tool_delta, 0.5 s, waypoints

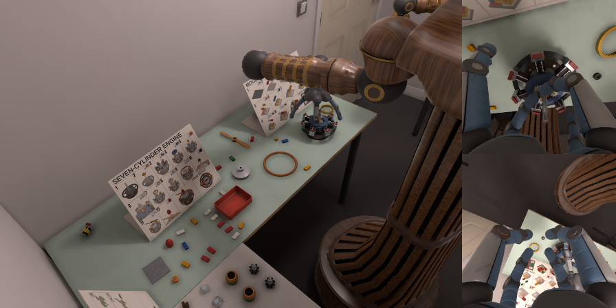R 651 849 1390, 0 100 0, -90 0 -44, 43, tips 0 -32 179, 32 0 179, 0 31 179, -32 0 179. L 330 1067 1329, 0 100 -7, 19 7 98, 10, tips 0 14 163, 116 0 177, 0 -15 163, -117 0 176. Base. Camera 1965, -6 70 72, 100 9 0

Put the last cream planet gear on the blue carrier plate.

R500500500500500500499t500499500i500500500m500500500r500500500 L500501508500500500490t500495497i501500500m500508494r500500500 B500500500
